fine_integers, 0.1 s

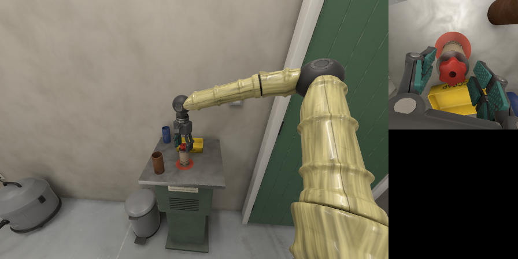R 707 -255 1008, 0 0 -100, 87 50 0, 64. Base. Head -26 30. Camera 132 -40 1455, 78 -38 -49, -44 -90 0
70716,-25525,100808,-15751,-27142,-36,6423,0,0,0,-4504,5152

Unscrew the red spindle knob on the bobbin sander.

70738,-25579,100872,-21653,-22716,-51,6425,24,1,1,-4504,5152
